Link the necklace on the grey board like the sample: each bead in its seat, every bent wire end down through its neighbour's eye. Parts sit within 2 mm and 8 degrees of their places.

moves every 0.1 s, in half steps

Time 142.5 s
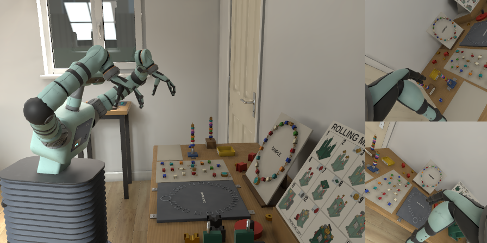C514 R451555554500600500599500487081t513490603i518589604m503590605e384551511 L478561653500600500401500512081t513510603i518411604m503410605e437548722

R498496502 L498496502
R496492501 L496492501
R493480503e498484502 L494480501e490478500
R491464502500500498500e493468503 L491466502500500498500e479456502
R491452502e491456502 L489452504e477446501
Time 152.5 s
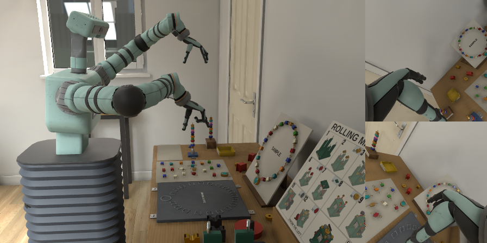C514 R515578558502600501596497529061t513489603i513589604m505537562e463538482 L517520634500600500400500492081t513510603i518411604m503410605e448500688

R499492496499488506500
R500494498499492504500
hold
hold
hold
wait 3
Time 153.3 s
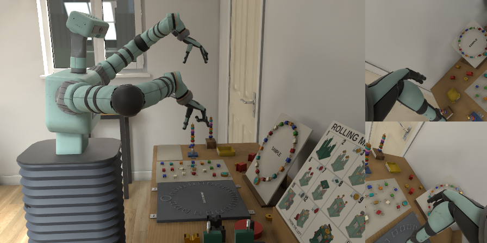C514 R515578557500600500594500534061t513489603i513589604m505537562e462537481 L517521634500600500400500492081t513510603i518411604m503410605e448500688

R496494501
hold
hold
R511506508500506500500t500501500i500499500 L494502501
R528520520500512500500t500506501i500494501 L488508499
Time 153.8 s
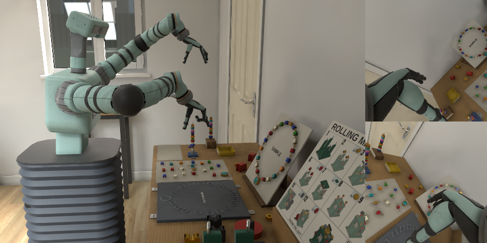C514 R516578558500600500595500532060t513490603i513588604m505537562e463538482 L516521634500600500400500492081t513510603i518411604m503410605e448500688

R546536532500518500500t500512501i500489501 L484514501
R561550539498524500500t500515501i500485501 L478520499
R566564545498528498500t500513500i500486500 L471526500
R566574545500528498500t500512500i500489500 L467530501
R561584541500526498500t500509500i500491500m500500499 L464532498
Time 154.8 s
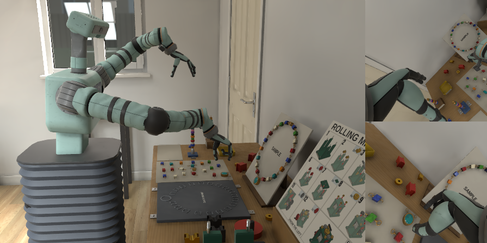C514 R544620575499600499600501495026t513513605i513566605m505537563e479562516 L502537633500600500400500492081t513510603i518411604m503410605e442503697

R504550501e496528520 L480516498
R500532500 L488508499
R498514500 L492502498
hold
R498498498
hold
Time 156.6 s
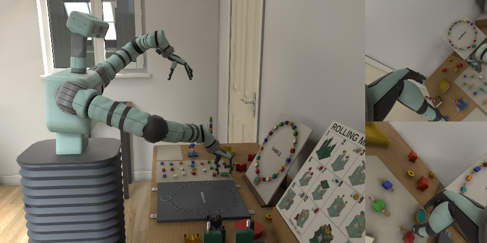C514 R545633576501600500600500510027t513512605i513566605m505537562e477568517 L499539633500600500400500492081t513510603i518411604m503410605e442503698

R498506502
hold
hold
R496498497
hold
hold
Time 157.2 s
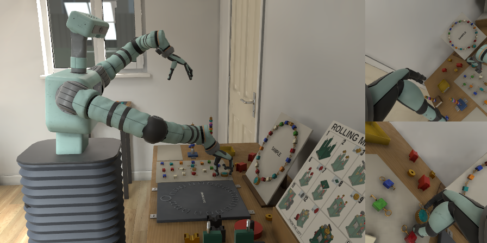C514 R545634576501600500600499510027t513512605i513566605m505537562e477569517 L499539633500600500400500492081t513510603i518411604m503410605e442503698

R498496500
Rt500505500i500495500
hold
Rt500505500i500495500
Rt500501500i500499500
Rt500508499i500492499m500500499
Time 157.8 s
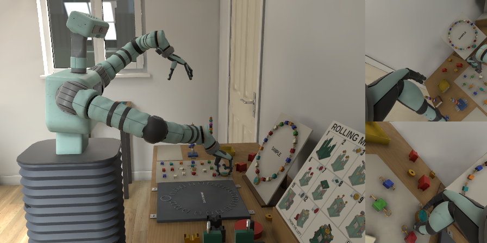C514 R545634576501600500600499510020t513517605i513562605m505537562e477569517 L499539633500600500400500492081t513510603i518411604m503410605e442503698

Rt500502500i500498500m501500500
Rt500505499i500495499
Rt501510498i501491498m500500498
R498488500i501490498m500500497
R498472500
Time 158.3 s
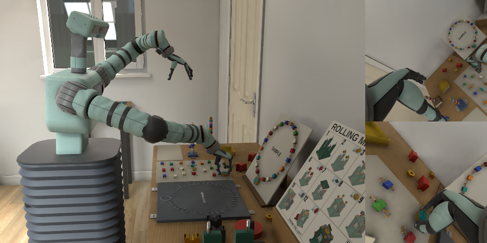C514 R545633576501600500600499509016t513520604i513559605m505537560e477569517 L499539633500600500400500492081t513510603i518411604m503410605e442503698

R489460492502500502500t500508499i500492499m500500497
R476456479t500506499i500494499
R457464460502500502500t500505499i500495499m500500497
R439482442503502505500t500503499i501497499e479480424
R425494427505502507500t500502500
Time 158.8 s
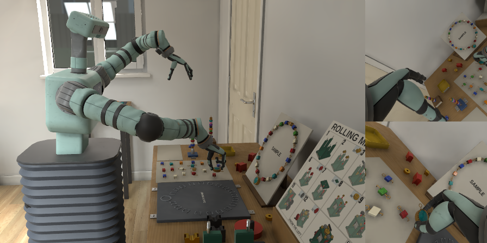C514 R534625566498600502600502509017t513519604i513559605m505537556e474563503 L499540633500600500400500492081t513510603i518411604m503410605e442503698

R417498419502500509500i501498500m500500501
R413498416502500509500m500500502
R411500416504502509500t500504499i500497500
R411500416504502509500t500503499
R411498416504500509500t500502499i500498499m500500501
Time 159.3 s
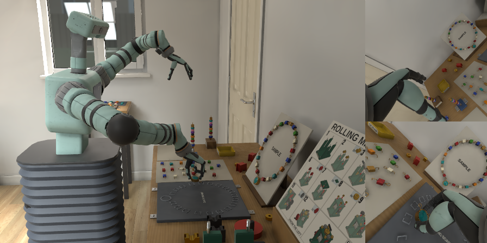C514 R511625543492599506599508508017t513519604i513560606m505537558e458558478 L499539633500600500400500492081t513510603i518411604m503410605e442504698

R411498416502500509500t500501500
R411498416502502511500i500499500m500500502
R418498421504502509500t500505499i500496499m500500501
R429500432505500507500t501509498i501492498m500500499
R445504450503500507500t501508499i501492499m500500497
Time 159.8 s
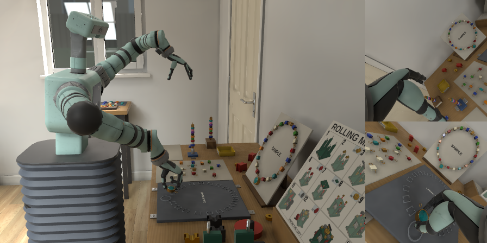C514 R489625522485598509599514508016t513519604i513559605m505537558e436546462 L499539632500600500400500492081t513510603i518411604m503410605e442504698

R465510470t501506499i501493499
R482512486m500500497
R493512496500500502500t500505499i500495499
R498508500t500504499i500496499m500501499
Rt500503500i500497500m500500501
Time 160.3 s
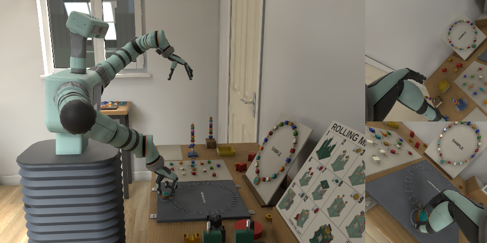C514 R486629519483598509598516508017t513519604i513559605m506537555e433544461 L499540633500600500400500492081t513510603i518411604m503410605e442504698

R498498502t500502500i500498500m500500502
Rm500500503
Rt500501500i501498500
Ri501499500m500500502
Rm500500502
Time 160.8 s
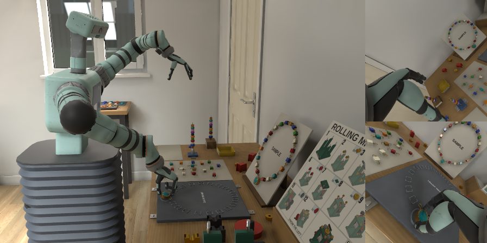C514 R486629520483598509598516508018t513518605i513560606m505537558e433544461 L499539633500600500400500492081t513510603i518411604m503410605e442504698

R500496502m500500502
R499496504m500500502
Rt500501500
hold
Ri499499500
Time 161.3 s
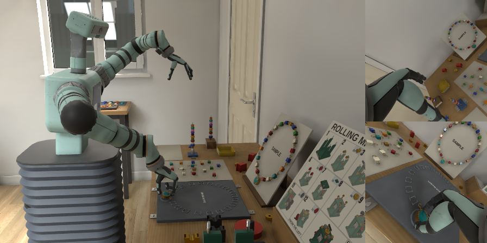C514 R486629520483598509598516508018t513518605i513560606m505537561e433545461 L499539633500600500400500492081t513510603i518411604m503410605e442504698

hold
R497496504498500500500m500500501
R499496506496500499500
R499498504i500499499
R500502502
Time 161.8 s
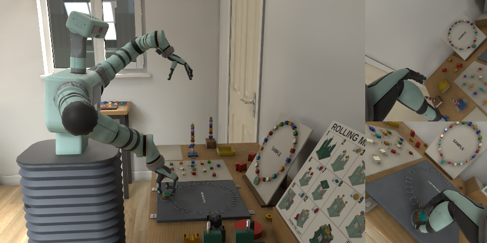C514 R486629520484598508598516508018t513518605i513560605m506537561e434545461 L499539633500600500400500492081t513510603i518411604m503410605e442504698

R498506502
R498506502e507504504
R500502500t500503499i500497500e507500504
R500500498498500498500t500504499i501496500m500500499
R498500500494500489500m500500498
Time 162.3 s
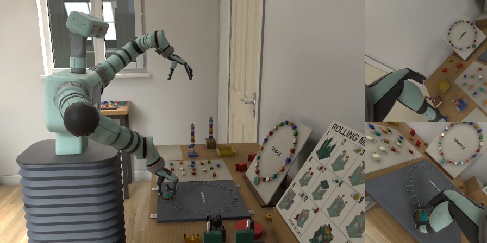C514 R487631520485599507599514507017t513519604i513559605m506537561e435546462 L499539633500600500400500492081t513510603i518411604m503410605e442503698

R495500503490500481500m500500497
R491500504488500479500
R493500505490500479500t500502500i500498500m500500499
R495498505494500489500m500500501
Ri500499500
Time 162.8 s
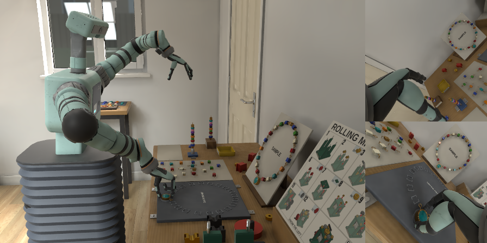C514 R486631521500600499600500507017t513518605i513560606m506537559e433550461 L499539633500600500400500492081t513510603i518411604m503410605e442503698

hold
Rt500501500m500500501
hold
Ri500499500
Rt500499500i500501500m500500499
hold
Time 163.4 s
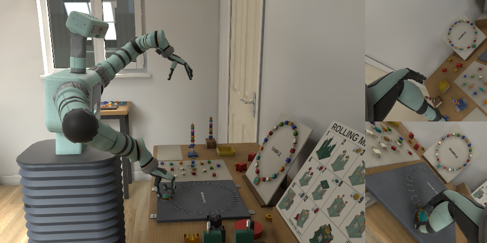C514 R486631521500600499600500507018t513518605i513560606m506537560e433550461 L499539633500600500400500492081t513510603i518411604m503410605e442503698

Rt500498500i500502500
Rt500497500i500503500
Rt500494500i500506500m500500501
Rt500495500m500500502
Rt500497500m500500503
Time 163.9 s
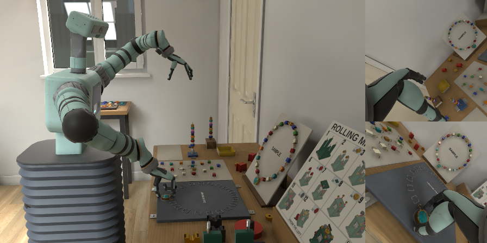C514 R486631521500600499600500507026t512513605i513566606m506537560e433550461 L499539633500600500400500492081t513510603i518411604m503410605e442503698

hold
hold
hold
R498478502
R498462502
R498472500
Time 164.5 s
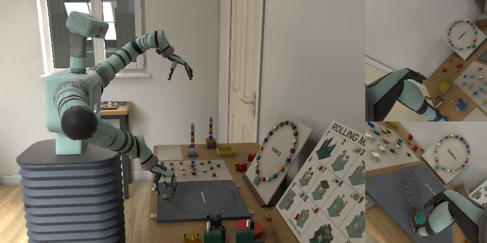C514 R486628521500600499600500507027t512512605i513567606m506537562e433548461 L499539633500600500400500492081t513510603i518411604m503410605e442503698

hold
R498496502
hold
R499496504t500504500i499497500
R500494520t500506500i499495500
R499492543t500506500i500494500
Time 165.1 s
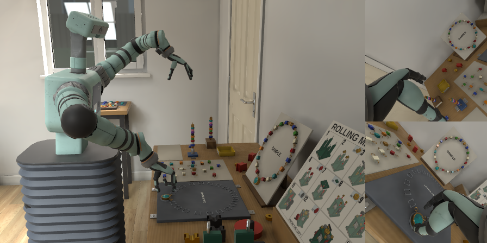C514 R486626522500600499600500507023t512515605i512564606m506537562e434548461 L499539633500600500400500492081t513510603i518411604m503410605e442503698

R502494570500498498500t500505500i500493500
R503496593i501495499e565560540
R502496607500498500500t501511498i502487497m500500498e578568557
R502498615t500501499i500497499m499500500e581572572
R502498619500498500500t500501500i499502501m500500501
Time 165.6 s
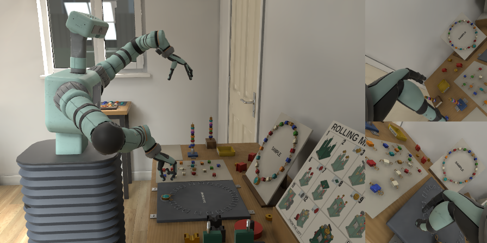C514 R487626548500600499600500508008t513524604i514552604m505537561e451565474 L499540633500600500400500492081t513510603i518411604m503410605e442504698

R502496619t500497500i499505501m500500501
R500496616502496498500t500499501
R500498615e553542605
R502504609e543534605
R502512598500498500500e529530596
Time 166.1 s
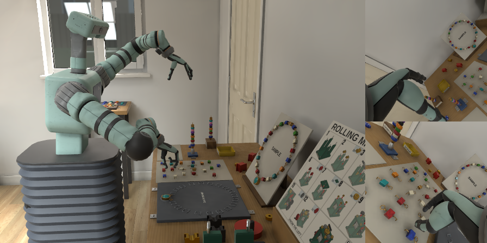C514 R488627579500600499599500510013t513521605i513557605m505537562e467579502 L499539633500600500400500492081t513510603i518411604m503410605e442503698

R499518573e514524570
R498520547
R499512522502498498500
hold
hold
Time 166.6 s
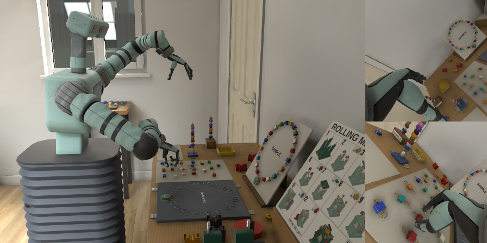C514 R489631592500600499599500512013t513521605i513557605m505537562e469583514 L499539633500600500400500492081t513510603i518411604m503410605e442503698

hold
hold
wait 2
R496498497
hold
hold
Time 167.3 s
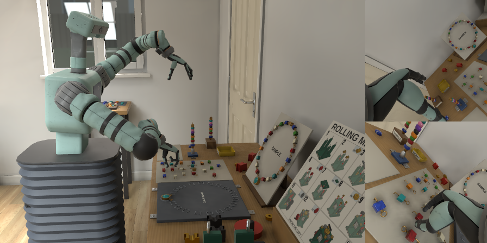C514 R489631591500600500599500512013t513521605i513557605m505537562e469583514 L499539633500600500400500492081t513510603i518411604m503410605e442503698

hold
R500506498
R500514498
R500512498
R500506498
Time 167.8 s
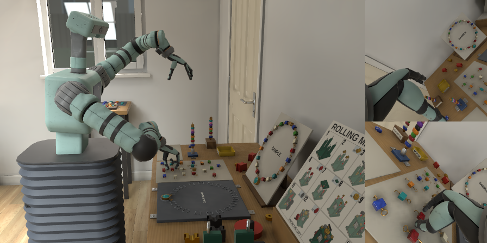C514 R489634591500600500599500512013t513521605i513557605m505537562e468584513 L499539633500600500400500492081t513510603i518411604m503410605e442503698

R498502500
hold
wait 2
Rt500506499i500496500
hold
Rt500505500i500496500
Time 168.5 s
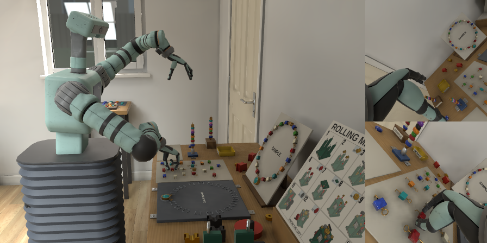C514 R489634591500600500599500512008t513525604i513555605m505537562e468584513 L499539633500600500400500492081t513510603i518411604m503410605e442503698

Rt500502500
Rt501511497i502489497m500500498
Rt500501500i500499500m499500500
Rt501507498i501494498m500500499
Rt501512496i501488496m500500497
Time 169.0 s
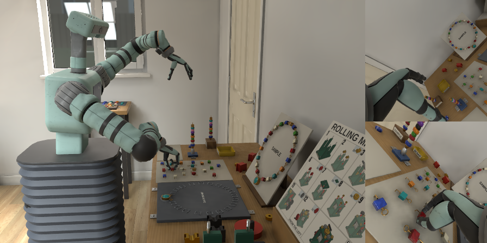C514 R489634591500600500599500512003t513528604i513552605m505537561e468584513 L499539633500600500400500492081t513510603i518411604m503410605e442503698

R498488500
R498472500
R499462487502500502500i502490497m500500497
R501458467502498502500t501510497i502491497
R502466443501494504500t501509497m500500497
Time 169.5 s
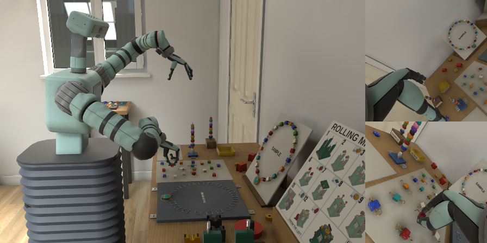C514 R489627588499600501599501513002t513529604i514551605m505537557e469581509 L499540633500600500400500492081t513510603i518411604m503410605e442503698

R503482419503492507500t501508498i501492498e482460410
R505494399504490509500t500507498i500493498m500500498e465454393
R505498387504490509500m500500498e449448385
R506498383504488509500t500506498i500494498e437440391
R506498385504488509500t501504499i501495499m500501499e430432404
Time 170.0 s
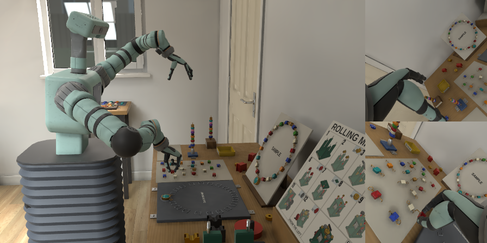C514 R491625560491600504597507522003t513529604i513551605m505537554e458568481 L499539633500600500400500492081t513510603i518411604m503410605e442504698

R506498385504488511500t501503499i501496499m500501500
R506496383504488511500i501497499m500500501
R506498385502490511500t500502499i500497499m500500502
R508498385502490511500i500498499m500499503
R506498393502488509500t500504499i500496499
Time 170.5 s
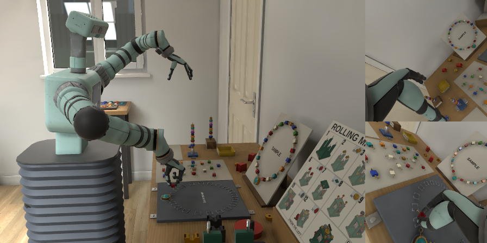C514 R492626528481598506593516533004t513528604i513551605m505537555e439548464 L499539633500600500400500492081t513510603i518411604m503410605e442503698

R505500407502490509500t501507498i501493498m500500501
R504504431501494506500t501510497i502490497m500501498
R500508459499496504500m500500498
R500512482i501491497m500500498
R499512496500498500500t501509498m500501498
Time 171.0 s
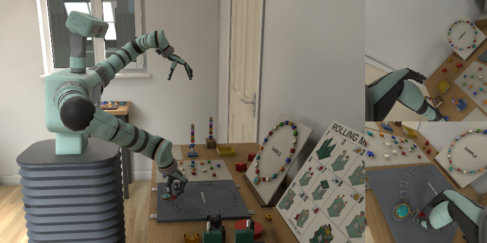C514 R493628511476597506590520538002t513529604i514551605m506537554e433542461 L499539632500600500400500492081t513510603i518411604m503410605e442503698

R498508502t501508498i501492497
hold
Rt500507498i501494498
Rt500506498
hold
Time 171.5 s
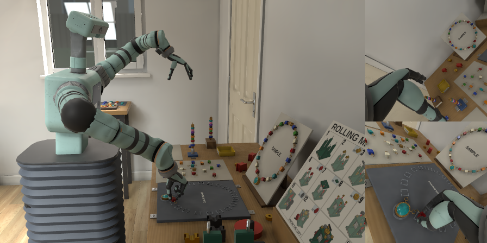C514 R493629511476597506590520539003t513529604i513551605m506538553e433543461 L499539633500600500400500492081t513510603i518411604m503410605e442503698

hold
hold
R497496504t501508498i501493498
hold
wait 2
R498500502500498500500t501506498i501493498
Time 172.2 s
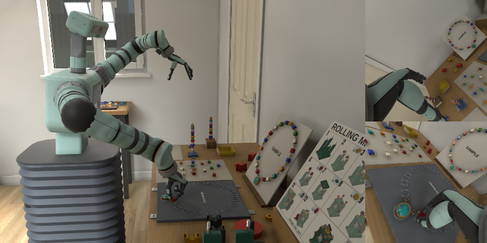C514 R493629512476597506590520539003t513529604i513551605m506538553e433543461 L499539633500600500400500492081t513510603i518411604m503410605e442503698

R498502502502494498500i501494498
R498504502t501505498
R498506502m500499501
R498504498t501507498i501493498
R499500496496500499500t500509497i501491497
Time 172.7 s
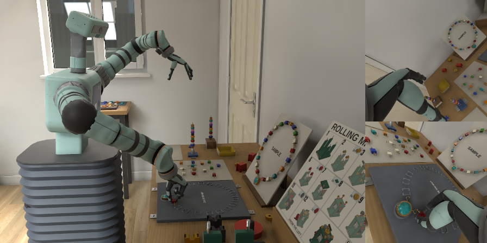C514 R493631511476597506589519541003t513528604i513551605m506537554e434544461 L499539633500600500400500492081t513510603i518411604m503410605e442503698

R498498502485498495500t501511497i502490497m500500499
R496498507473498490500
R500498508482498490500
R503498507496500489500t501509497i501490497
R496498501507500477500t500508497i500492497
